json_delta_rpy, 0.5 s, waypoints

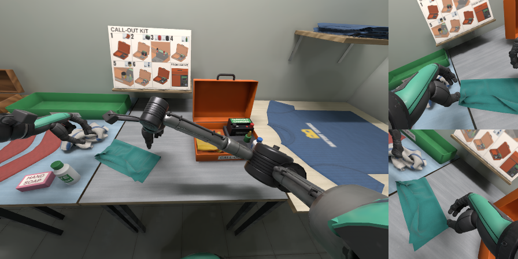R 534 34 898, -6 17 -98, 100 -2 -6, 13, tips 15 33 125, 23 60 126, 6 61 126, -10 40 66, -21 39 60. L 584 248 937, 9 -34 -94, -96 20 -17, 26, tips 15 -26 124, 23 -67 125, 6 -68 125, -10 -40 66, -22 -39 60. Base. Head -16 33. Camera 164 -25 1278, 71 -23 -66, -27 -96 4

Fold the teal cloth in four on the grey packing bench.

{"right": {"position": {"x": 50.6, "y": 66.9, "z": -36.6}, "rotation": {"roll": -2.1, "pitch": -3.8, "yaw": 34.8}, "grip": 0.42, "thumb": {"thumb_x": 0.0, "thumb_y": -14.0, "thumb_z": 0.0}, "index": {"index_x": 0.0, "index_y": 13.9, "index_z": 0.0}, "middle": {"middle_x": 0.0, "middle_y": 13.8, "middle_z": 0.0}, "ring": {"ring_x": 0.0, "ring_y": 0.0, "ring_z": 0.3}, "little": {"little_x": 0.2, "little_y": 0.0, "little_z": 0.3}}, "left": {"position": {"x": 0.2, "y": 0.5, "z": -0.3}, "thumb": {"thumb_x": -0.1, "thumb_y": -0.1, "thumb_z": 0.0}, "index": {"index_x": -0.1, "index_y": -0.5, "index_z": 0.0}, "middle": {"middle_x": -0.2, "middle_y": -0.4, "middle_z": 0.1}, "ring": {"ring_x": 0.0, "ring_y": 0.0, "ring_z": 0.1}, "little": {"little_x": 0.2, "little_y": 0.0, "little_z": 0.1}}, "base": {"forward": 0.0, "left": 0.1, "turn_left": 0.0}, "head": {"pan": 0.1, "tilt": 0.0}}
